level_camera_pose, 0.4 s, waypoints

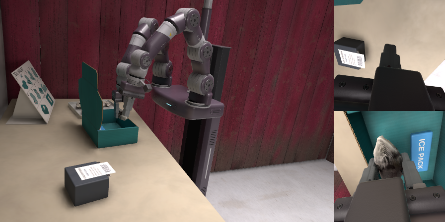R -176 431 1214, -1 100 1, -86 0 -50, 45. L -127 341 991, -19 98 -10, 85 21 48, 0. Base. Camera 551, 3 30 95, 99 -11 0
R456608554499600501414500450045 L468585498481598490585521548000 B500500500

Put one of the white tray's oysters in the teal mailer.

R457608552499600500414499450037
